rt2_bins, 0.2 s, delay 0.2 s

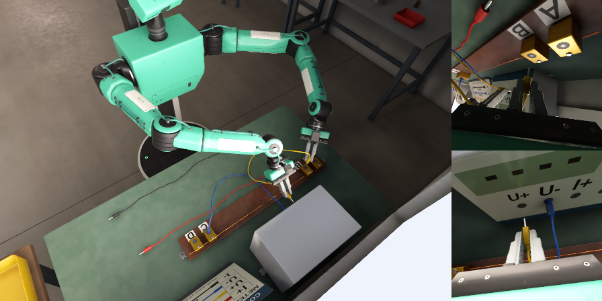R 813 114 104, 64 0 -77, 0 -100 0, 12. L 744 294 107, 51 -58 -64, 75 66 1, 12. Base. Camera 1062 -357 1088, -46 32 -83, 56 83 1

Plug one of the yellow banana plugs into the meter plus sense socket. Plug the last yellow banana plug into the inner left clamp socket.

0 139 128 128 128 128 129 255 128 129 119 128 129 126 255 128 128 128
